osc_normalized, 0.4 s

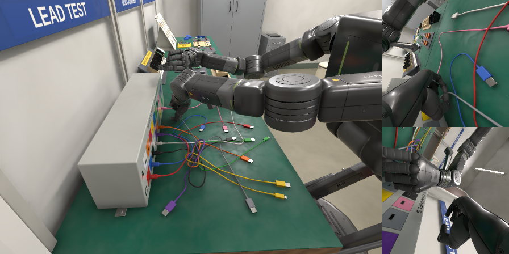R 658 -193 207, 90 44 2, -43 87 23, 10, tips 17 29 107, 17 65 108, 6 44 74, -10 40 66, -21 40 60. L 609 -158 13, 41 -6 -91, 27 96 6, 0, tips 18 -38 107, 20 -51 109, 7 -45 63, -10 -43 56, -22 -42 51. Base. Camera 569 512 431, -2 -83 -56, -100 4 -2

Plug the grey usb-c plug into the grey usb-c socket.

[0.000, 0.000, 0.000, 0.000, 0.000, 0.000, 0.78, 0.000, 0.000, 0.000, 0.000, 0.000, 0.000, 0.000, 0.000, 0.000, 0.000, 0.000, 0.000, 0.000, 0.000, 0.000, 0.014, -0.067, -0.060, 0.023, -0.003, -0.003, 1.00, 0.000, 0.000, 0.000, 0.000, 0.000, 0.000, 0.000, 0.000, 0.000, 0.000, 0.000, 0.000, 0.000, 0.000, 0.000, 0.000, 0.000, 0.000]
